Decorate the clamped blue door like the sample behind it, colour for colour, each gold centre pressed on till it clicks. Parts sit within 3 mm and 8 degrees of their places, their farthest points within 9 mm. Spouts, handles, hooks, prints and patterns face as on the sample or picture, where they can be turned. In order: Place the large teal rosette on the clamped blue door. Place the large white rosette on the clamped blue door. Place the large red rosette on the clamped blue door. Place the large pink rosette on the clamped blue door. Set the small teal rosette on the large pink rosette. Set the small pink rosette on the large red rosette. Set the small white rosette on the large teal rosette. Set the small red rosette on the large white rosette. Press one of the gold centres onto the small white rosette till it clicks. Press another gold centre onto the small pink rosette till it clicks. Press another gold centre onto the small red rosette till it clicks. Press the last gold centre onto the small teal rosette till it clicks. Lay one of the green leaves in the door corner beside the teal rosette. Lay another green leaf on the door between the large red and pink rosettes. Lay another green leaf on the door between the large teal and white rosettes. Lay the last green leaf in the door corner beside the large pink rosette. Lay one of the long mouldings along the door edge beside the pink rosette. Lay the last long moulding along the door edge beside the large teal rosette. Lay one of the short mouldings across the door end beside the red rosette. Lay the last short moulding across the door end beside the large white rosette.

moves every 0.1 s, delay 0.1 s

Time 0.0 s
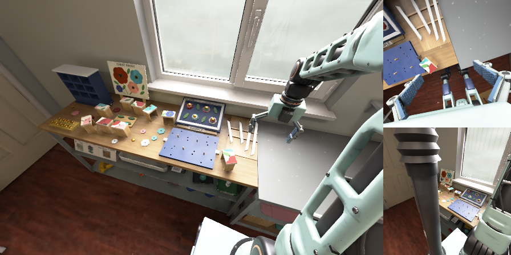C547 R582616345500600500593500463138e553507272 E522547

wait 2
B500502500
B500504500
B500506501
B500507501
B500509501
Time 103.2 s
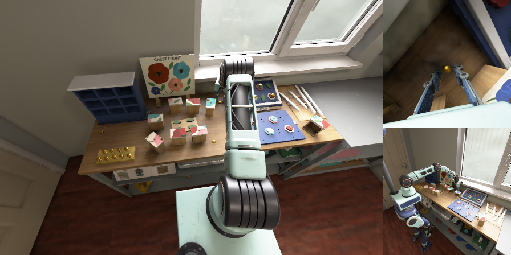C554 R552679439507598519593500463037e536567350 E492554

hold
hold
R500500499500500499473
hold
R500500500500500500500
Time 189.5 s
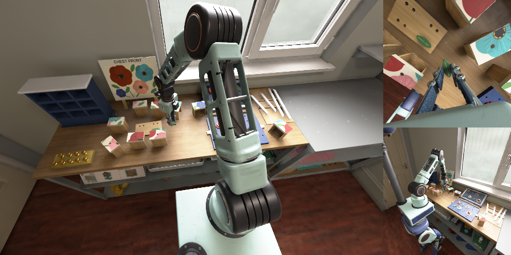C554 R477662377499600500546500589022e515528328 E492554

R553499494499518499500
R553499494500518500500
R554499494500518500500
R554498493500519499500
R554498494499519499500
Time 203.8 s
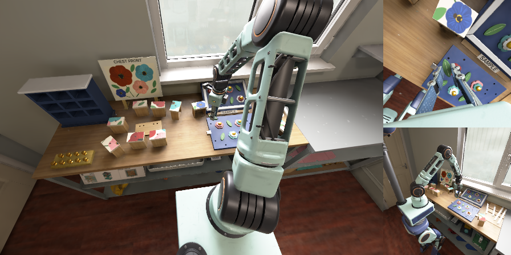C554 R538657385500600500552500585023e546524324 E492554

R552496505500512499500
R552496505500512500500
R552497506500512500500
R551498506500512499500
R551500505500512499500
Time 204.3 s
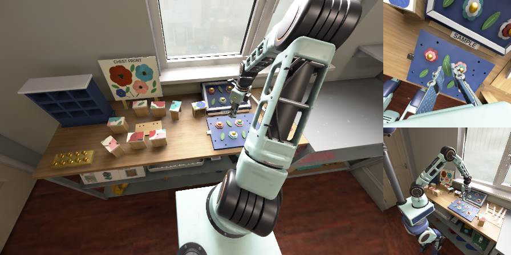C554 R567655388500600499571501571023e558527323 E492554

R551504505501511500500
R548512505501511500500
R539524505500509499500
R528533503500506499500
R514531501
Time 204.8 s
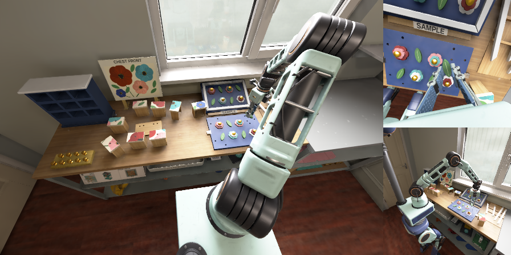C554 R591663391500600499583501556023e569539328 E492554

R504522501501501500500
R500512501
R499506500
hold
hold
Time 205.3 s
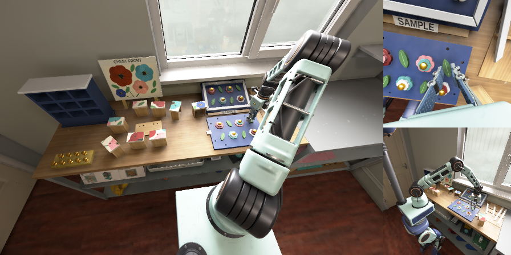C554 R594671391500600500584500554023e570543330 E492554

hold
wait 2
R500501500
R500503500
R501505500500499500500
R501505500
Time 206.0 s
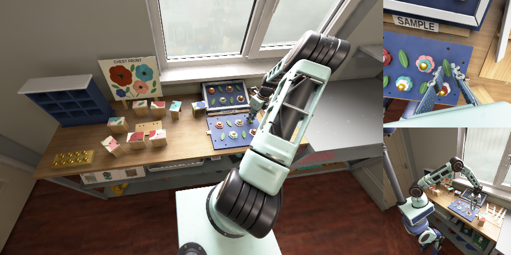C554 R594673391500600500584500555023e571543330 E492554

R500505500
R499506500
R500506500
R500506500
R500509500
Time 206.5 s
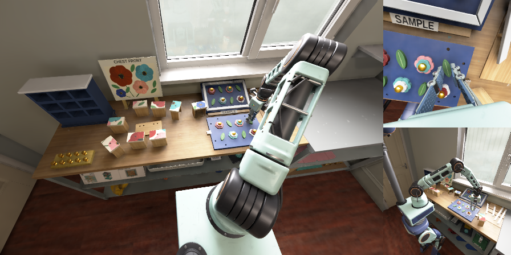C554 R594674391500600500583500555023e571545331 E492554

R500511499
R500500500
hold
hold
hold
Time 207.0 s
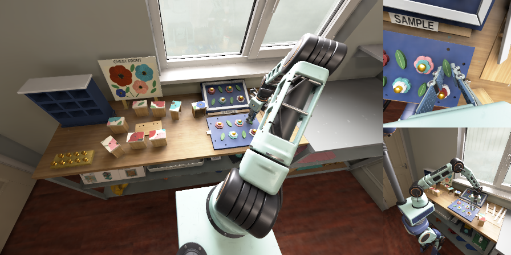C554 R594675391500600500583500555023e571545331 E492554

hold
hold
R500499501500500500510
R500499501500500500509
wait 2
R500498500
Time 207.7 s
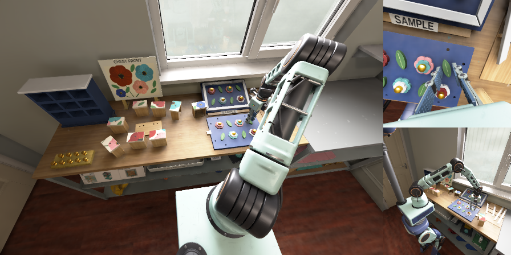C554 R594674391500600500583500555032e571545331 E492554

R500493500
R499492500500500500468
R499496500
hold
hold
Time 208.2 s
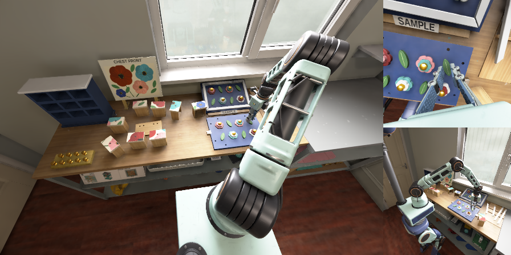C554 R593672391500600500583500555008e570543330 E492554

hold
hold
R500502500
R500505500
R500508500
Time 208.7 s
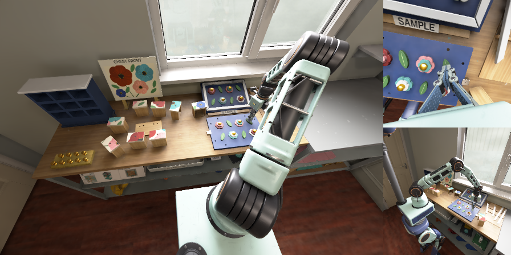C554 R593673391500600500583500555000e570544330 E492554

R500510499
R500511499
R499516498
R499520497
R499521497
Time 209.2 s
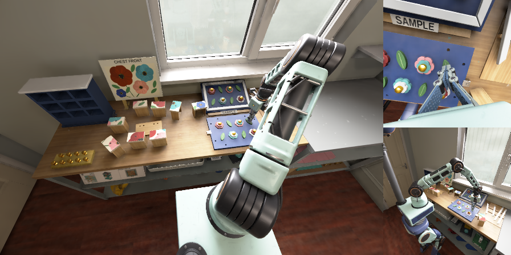C554 R594675392500600500583500555000e571545332 E492554

R499523497
hold
R499519497
R500511498
R500505499
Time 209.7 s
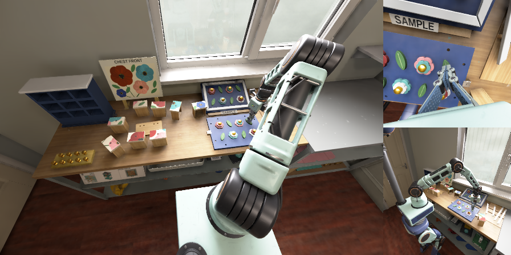C554 R594675392500600501583499555000e571545332 E492554

R501501500
R501499500
hold
hold
hold
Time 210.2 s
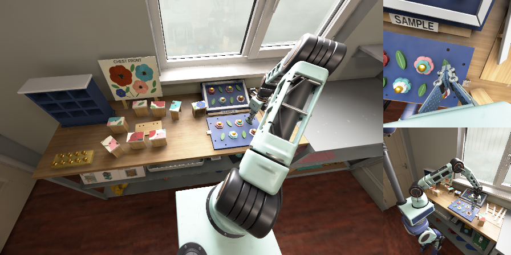C554 R594674391500600500583500555000e571545331 E492554

R499491501
R498482503500502500510
R491477512500507500508
R483477522500511500514
R478481529500514500500
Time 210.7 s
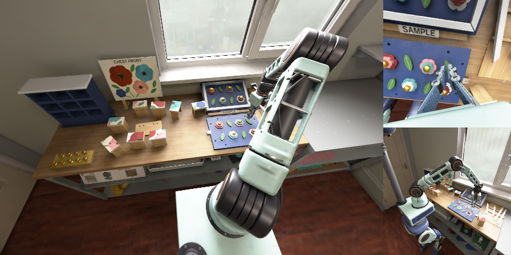C554 R590665396500600500588500547006e566541331 E492554

R477486531499516500515
R478489531499516500500
R479489529500515500503
R483491522501512500500
R489494515501508500500
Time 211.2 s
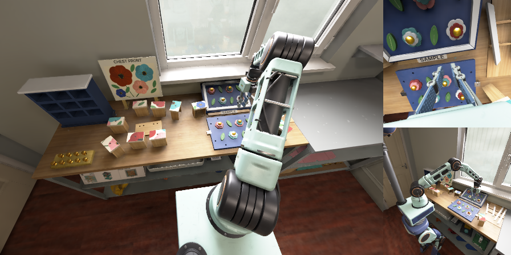C554 R578658412500600500598500521024e557546338 E492554

R495498508500504500500
hold
R500500500
hold
hold
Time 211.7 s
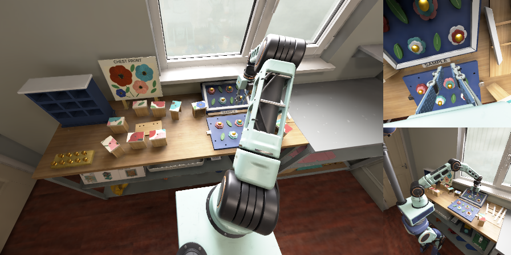C554 R577658414500600499599500517024e556547339 E492554

B500498500
B500495500
B500492500
B500488500
B500485500
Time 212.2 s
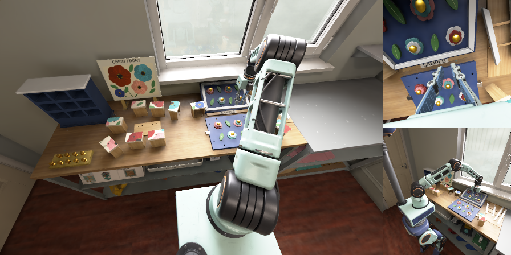C554 R577658414500600500598500517024e556547339 E492554

B500482500
B500478500
B500475500
B500473500
B500471500
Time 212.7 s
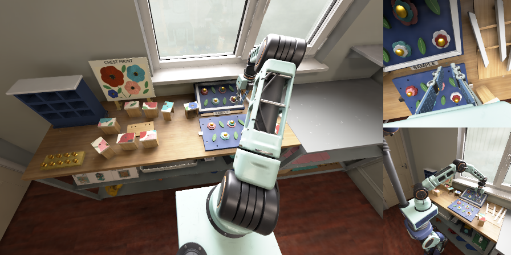C554 R577658414500600500598500517024e556547339 E492554

B500469500
B500467500
B500466499
B500464499
B500463500
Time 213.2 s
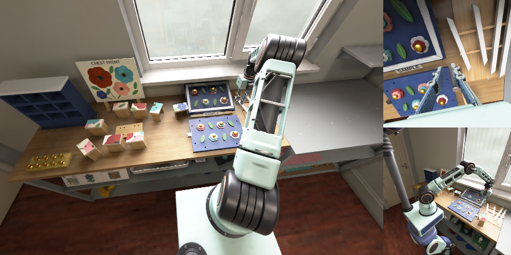C554 R577658414500600500598500517024e556547339 E492554

B500462500
B500462500
B500461500
B500462500
B500462500
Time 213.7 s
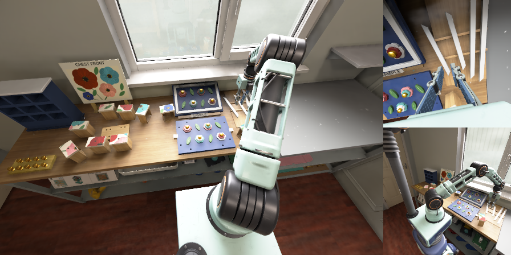C554 R577658414500600500598500517024e556547339 E492554

B500463500
B500465500
B500467500
B500468500
B500470500
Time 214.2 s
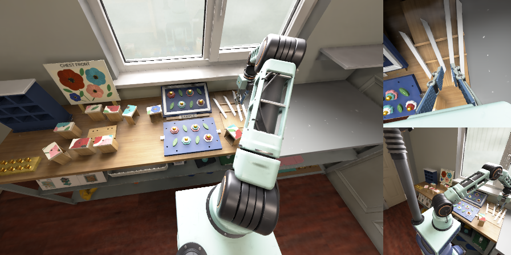C554 R577658414500600500598500517024e556547339 E492554

B500472499
B500474499
B500477500
B500480500
B500484500
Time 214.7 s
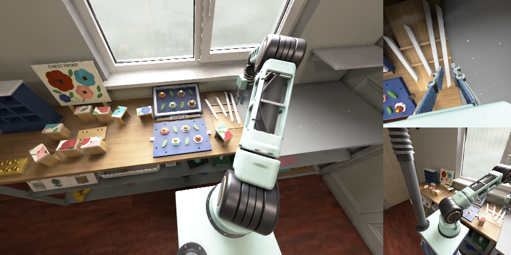C554 R577658414500600500598500517024e556547339 E492554

B500487500
B500490500
B500493500
hold
hold
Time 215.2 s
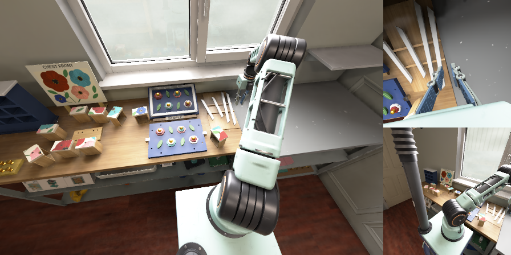C554 R577658414500600499598500517024e556547339 E492554

R498496500500501500500
R495497499500503500500
R488514498500508500500
R484532497500511500500
R488533498500507500500
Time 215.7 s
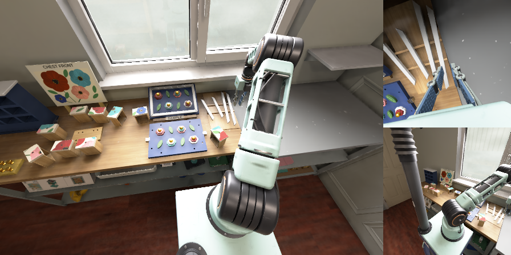C554 R572664413500600499600500507024e553548340 E492554

R495522500500503500500
R499512499
R500505500
R500502500
hold
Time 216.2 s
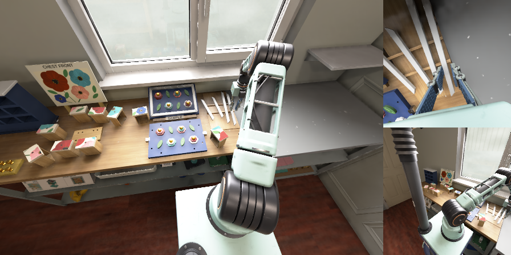C554 R571670413500600499600500504024e553552342 E492554

hold
hold
R497503505
R495507510501501500500
R495509513
R497508514
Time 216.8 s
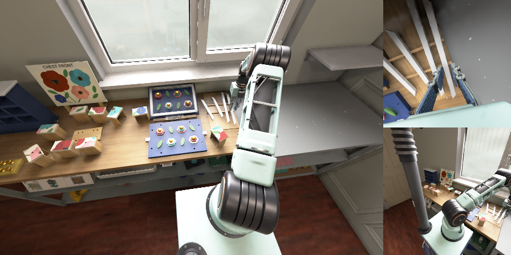C554 R570672416500600500600500503024e552556344 E492554

R499507513
R500507510
R500504506
R500501503
R500500501
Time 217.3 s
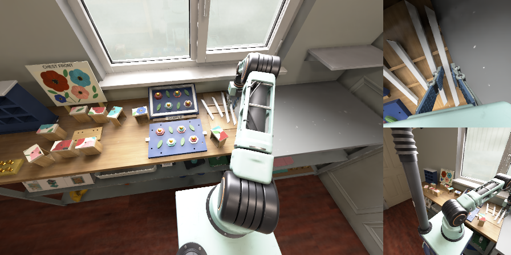C554 R569675421500600500600500503024e552562346 E492554

R500501500500500500486
hold
R500500500
hold
hold
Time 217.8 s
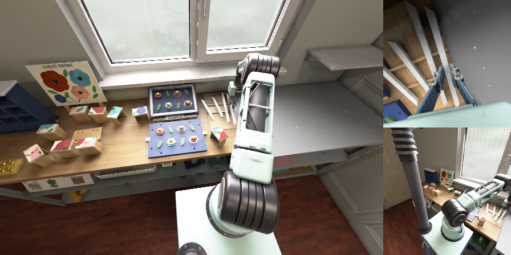C554 R569676421500600500600500503017e552562347 E492554

hold
R500489500
R498477499500501500500
R487470495500506500500
R474470491500511500500
R465479488499515499500
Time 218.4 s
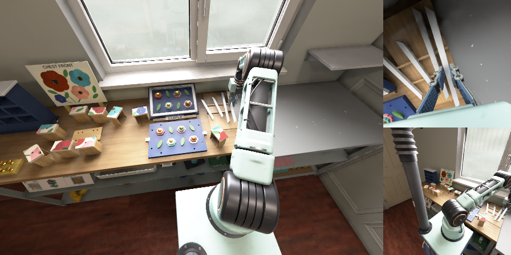C554 R563664419500600501600500494017e547551343 E492554

R460489486499518500500
R459495486499518500500
R459495486500518500500
R459496486500519500500
R459496486499518500500
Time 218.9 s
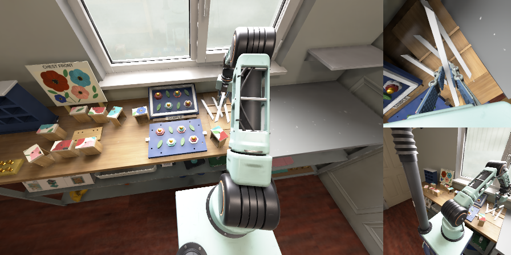C554 R541660411501600501592499460017e532540339 E492554

R459496486499518501500
R459495486500518501500
R460495486500518500500
R459496485499518500500
R459496486499518500500
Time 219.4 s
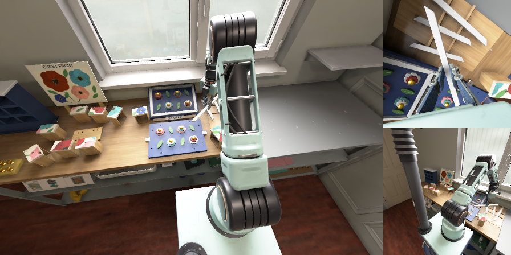C554 R521658404501600500575500434017e518534334 E492554

R459496486500519500500
R459496485500518500500
R459495486500518500500
R459496486500518500500
R459498486500518500500
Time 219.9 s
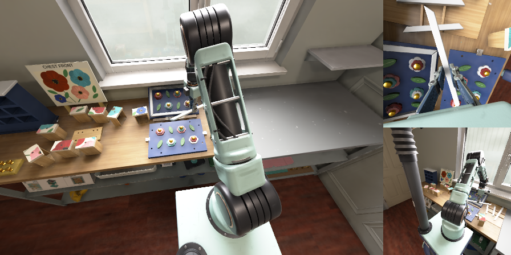C554 R498656396501600500547500412017e503531327 E492554

R459503485500518500500
R460510486500518501500
R467523488500515501500
R476534492500511500500
R487532496500506500500
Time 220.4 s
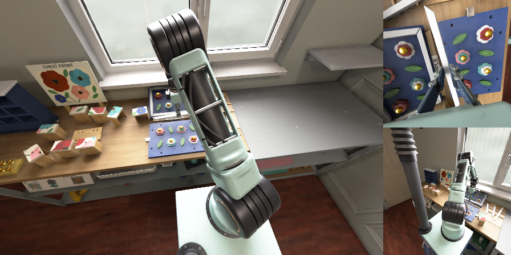C554 R478663389501600500518500402017e490536324 E492554

R495523499
R500512500
R500505500500500501500
R500501500
hold
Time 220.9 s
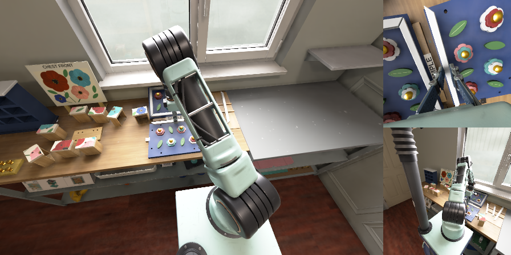C554 R476672388500600500514500401017e489540326 E492554

hold
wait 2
R499501500
R498502499
R497504499
R498505499
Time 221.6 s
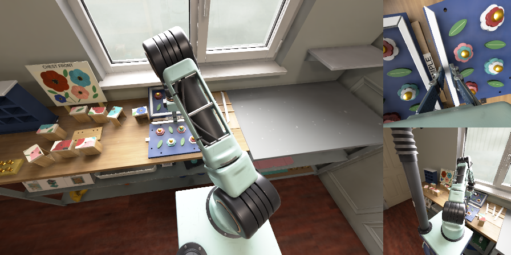C554 R475673388500600500514500401017e488541327 E492554

R499505500
R500505500
R500505500
R500506500
R500507500
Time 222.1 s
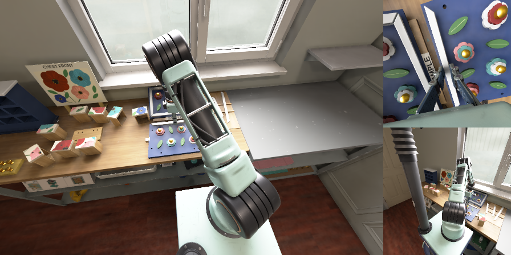C554 R474675388500600500514500401017e487543328 E492554

R501507499
R501507499
R501510498
R500500500
hold
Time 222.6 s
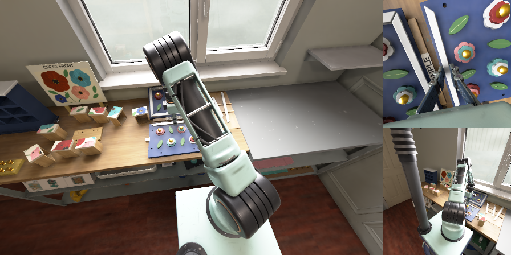C554 R475676388500600500514500401017e488543327 E492554

hold
hold
hold
hold
R501501500500500500510
R501501500500500500508
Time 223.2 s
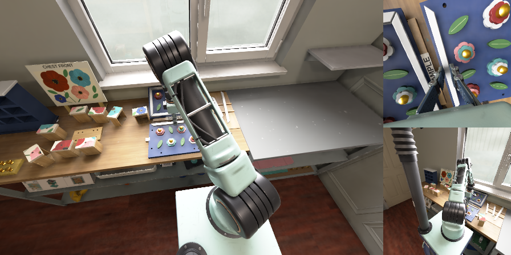C554 R475676388500600500514500401019e487543328 E492554

hold
hold
R500497500
R500488500
R504479501500498500500
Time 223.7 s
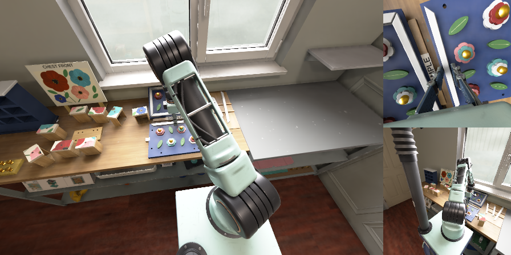C554 R475674388500600499514499401025e488542327 E492554

R515476505500492500500
R528478509500487500500
R534486511500484500500
R535493512500483500500
R536497513500483500500
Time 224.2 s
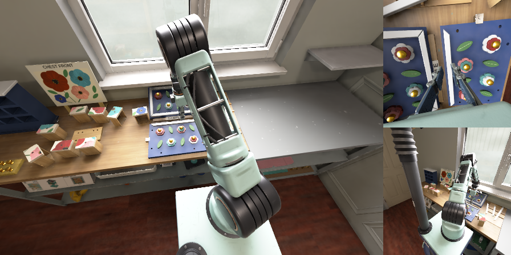C554 R489664392500600500538500407025e498535328 E492554

R537497513500483500503
R537498512500482499500
R536498512500482499500
R536498512500482500500
R537497512500482500500
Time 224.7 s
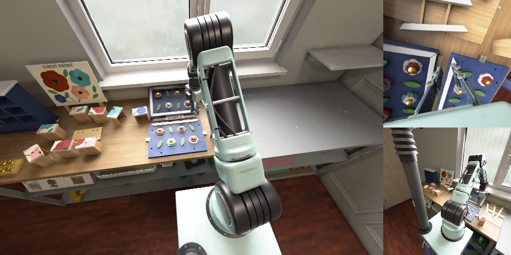C554 R509663399500600500566500425028e512535333 E492554

R537497512500483500500
R536498512500483500500
R537498513500482500500
R536498512500483500500
R536498512500483500500
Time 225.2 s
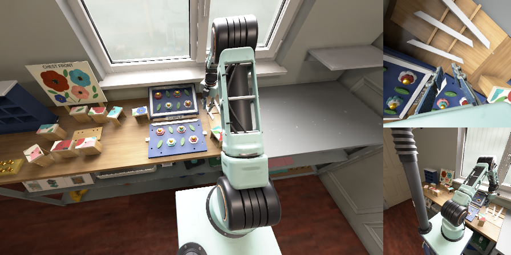C554 R529662406500600500587500451028e526538337 E492554

R536497512500482500503
R537497512501482500500
R536498512501483500500
R536499512500483499500
R536502512500483500500
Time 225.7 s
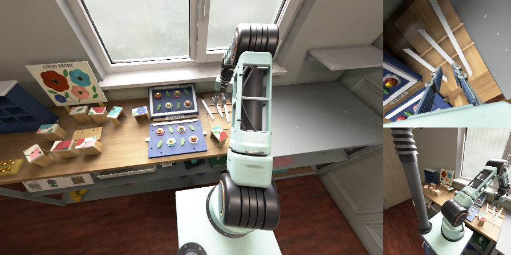C554 R549660413500600500599500483031e540543340 E492554

R533511511500484500500
R528520509500487500500
R515522505501492500500
R505519502
R499511500
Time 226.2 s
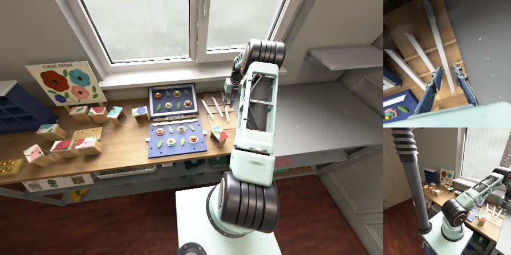C554 R561669417499600500600501503031e548552344 E492554

R499505500
hold
R500500500
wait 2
R500500501
R498503506
R497506511499500499500
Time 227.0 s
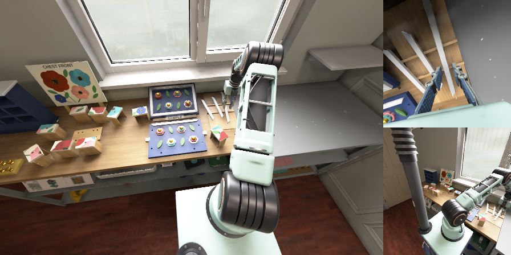C554 R561671417500600501600500503031e548554345 E492554

R497509513
R498509514
R500507513
R500506511
R500504506
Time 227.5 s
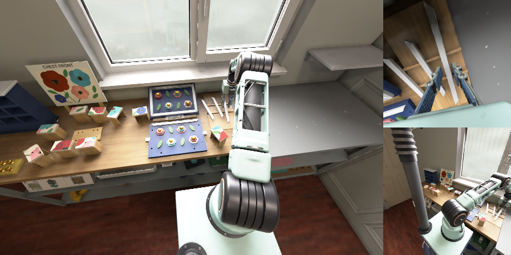C554 R560675424501600499600499503031e546565348 E492554

R500502503
hold
hold
R500500500500500500478
hold
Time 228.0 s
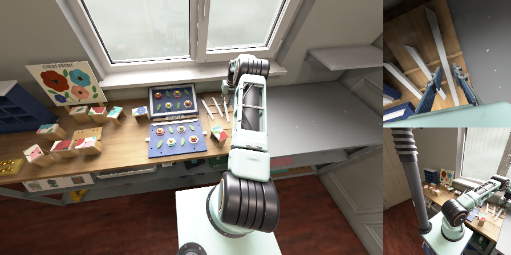C554 R560676426501600499600499503031e546566349 E492554

hold
hold
hold
hold
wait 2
R500488500
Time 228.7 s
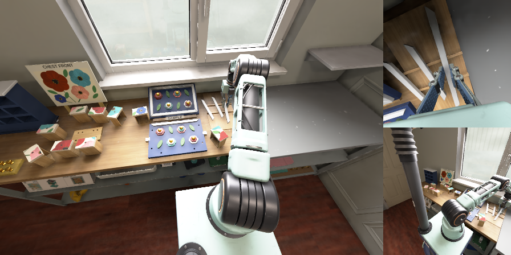C554 R560676426501600499600499503017e546566349 E492554

R499475499
R495462494500497500500
R489456488500493500500
R480457478500488500500
R473466470499484500500
